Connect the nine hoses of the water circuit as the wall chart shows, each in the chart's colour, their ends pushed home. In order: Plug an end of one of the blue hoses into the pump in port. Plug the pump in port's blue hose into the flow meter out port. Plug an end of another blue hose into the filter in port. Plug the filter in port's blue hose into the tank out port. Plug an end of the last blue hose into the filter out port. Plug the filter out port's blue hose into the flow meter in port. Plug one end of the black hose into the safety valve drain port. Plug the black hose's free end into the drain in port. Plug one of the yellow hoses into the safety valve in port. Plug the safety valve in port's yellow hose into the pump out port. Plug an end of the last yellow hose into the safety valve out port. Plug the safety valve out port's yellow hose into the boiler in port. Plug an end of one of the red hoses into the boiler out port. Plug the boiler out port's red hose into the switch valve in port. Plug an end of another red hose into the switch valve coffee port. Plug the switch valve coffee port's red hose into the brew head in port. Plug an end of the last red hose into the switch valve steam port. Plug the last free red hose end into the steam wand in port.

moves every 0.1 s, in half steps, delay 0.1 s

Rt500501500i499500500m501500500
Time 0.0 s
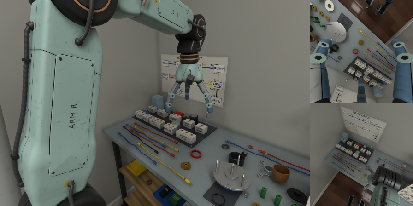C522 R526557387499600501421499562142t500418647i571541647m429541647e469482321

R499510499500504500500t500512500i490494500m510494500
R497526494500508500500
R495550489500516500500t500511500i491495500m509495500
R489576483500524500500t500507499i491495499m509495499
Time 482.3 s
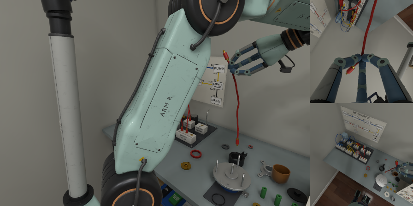C522 R566527391439553559432502427002t500492647i507506646m494507647e520488331

B500503499
B500503499
B500503500
B500504501
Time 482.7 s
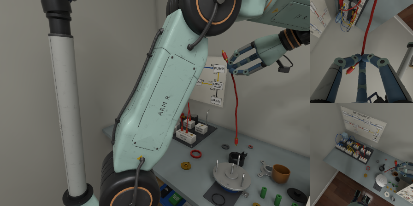C522 R565527392439553559432502427002t500492647i507506646m494507647e519488332

B500504500
B500504500
B500505500
B500505500
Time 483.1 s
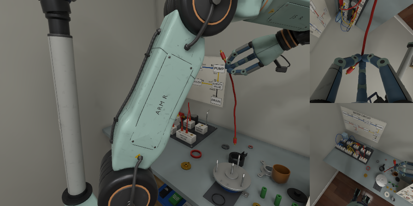C522 R564527393439553559432502427002t500492647i507506646m494507647e518488334

B500505500
B500505500
B500505500
B500505500
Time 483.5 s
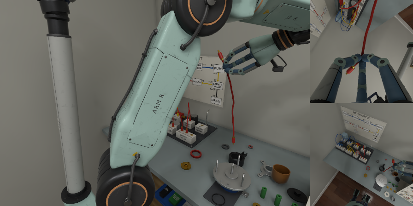C522 R563527395439553559432502427002t500492647i507506646m494507647e517488335

B500505500
B500505500
B500505500
B500506500
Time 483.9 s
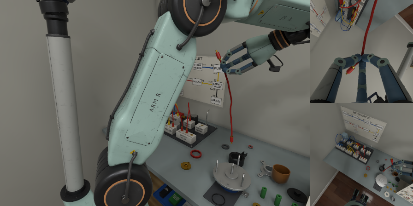C522 R561527396439553559432502427002t500492647i507506646m494507647e515488337

B501506500
B501505500
B500505500
B500505500
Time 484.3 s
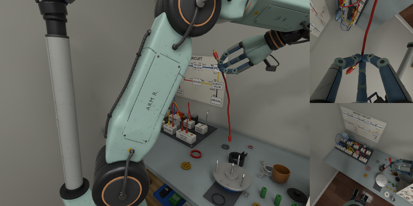C522 R560527398439553559432502427002t500492647i507506646m494507647e514488339

B500505500
B500505500
B500505500
B500505500
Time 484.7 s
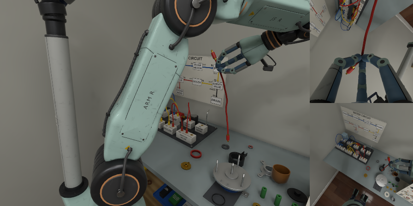C522 R558527400439553559432502427002t500492647i507506646m494507647e512488340

B500505500
B500505500
B500504500
B500503500
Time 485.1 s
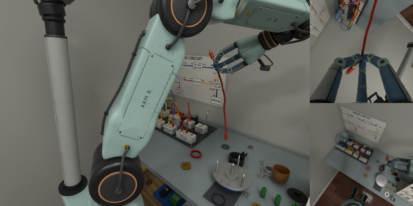C522 R557527401439553559432502427002t500492647i507506646m494507647e511488342

B500503500
B500503500
B500503500
B500503500
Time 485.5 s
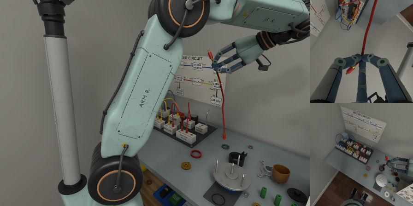C522 R556527402439553559432502427002t500492647i507506646m494507647e510488343

B500502500
B500502500
hold
B500501500
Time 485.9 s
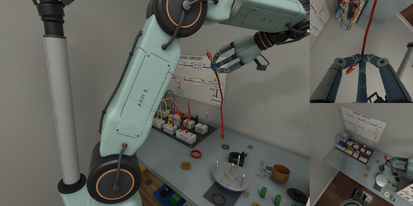C522 R555527403439553559432502427002t500492647i507506646m494507647e509488344

hold
hold
B500501500
hold
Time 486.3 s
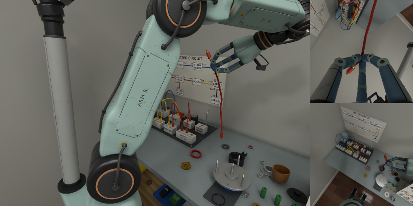C522 R555527403439553559432502427002t500492647i507506646m494507647e509488344

B500502500
B500503500
B500505500
B500506500
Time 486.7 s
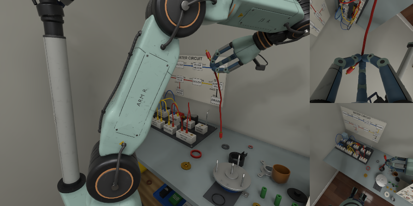C522 R555527404439553559432502427002t500492647i507506646m494507647e508488345

B500506499
B500507499
B500508500
B500509501
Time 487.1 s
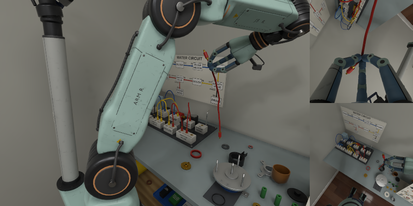C522 R553527406439553559432502427002t500492647i507506646m494507647e507488347

B500509500
B500509500
B500510500
B500510500
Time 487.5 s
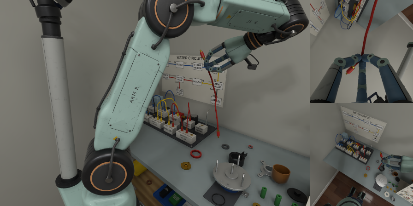C522 R550527409439553559432502427002t500492647i507506646m494507647e504488349

B500510500
B500511500
B501511500
B501511500
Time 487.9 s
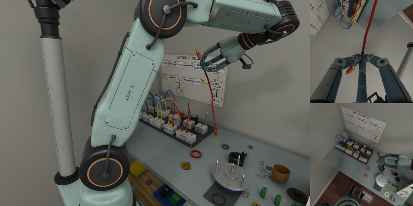C522 R547527412439553559432502427002t500492647i507506646m494507647e501488353

B500510500
B500510500
B500509500
B500508500
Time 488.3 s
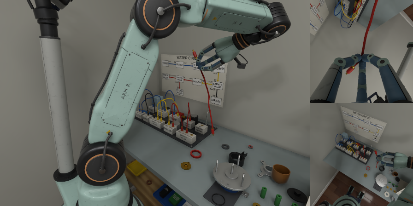C522 R544527416439553559432502427002t500492647i507506646m494507647e498488356

B500508500
B500508500
B500507500
B500505500
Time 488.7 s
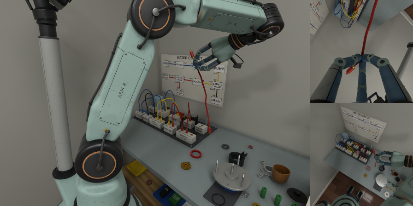C522 R542527418439553559432502427002t500492647i507506646m494507647e496488359

B500504500
B500503500
B500503499
hold
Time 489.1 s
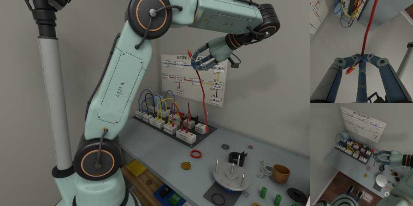C522 R541527420439553559432502427002t500492647i507506646m494507647e494488360

hold
hold
hold
B500501501
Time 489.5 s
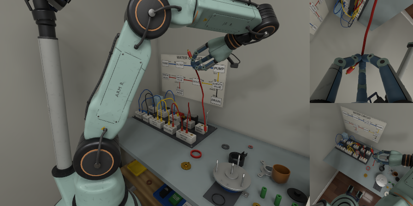C522 R540527420439553559432502427002t500492647i507506646m494507647e494488361

hold
B500502500
B500503499
B500503500
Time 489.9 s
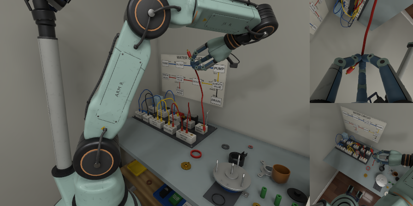C522 R540527420439553559432502427002t500492647i507506646m494507647e494488361

B500503500
B500503500
B500503500
B500503500
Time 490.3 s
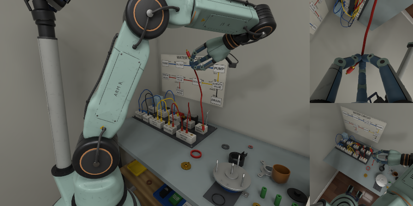C522 R539527421439553559432502427002t500492647i507506646m494507647e493488362

B500504500
B500504500
B500505500
B500505500
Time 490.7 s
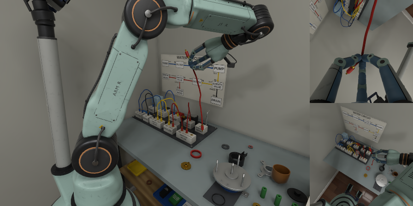C522 R538527423439553559432502427002t500492647i507506646m494507647e492488363

B500505500
B500505500
B500505500
B500505500
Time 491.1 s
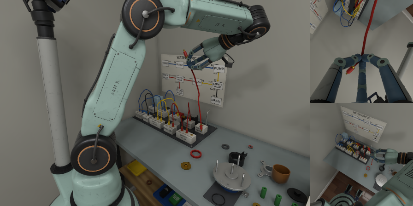C522 R536527424439553559432502427002t500492647i507506646m494507647e490488365

B500505500
B500505500
B500506500
B500506500
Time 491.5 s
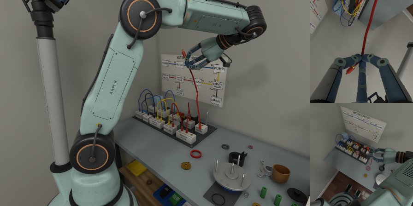C522 R535527426439553559432502427002t500492647i507506646m494507647e489488366

B500506500
B500505500
B501505500
B501505500
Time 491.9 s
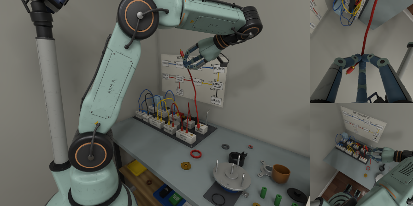C522 R533527428439553559432502427002t500492647i507506646m494507647e487488368

B500505500
B500505500
B500505500
B500505500
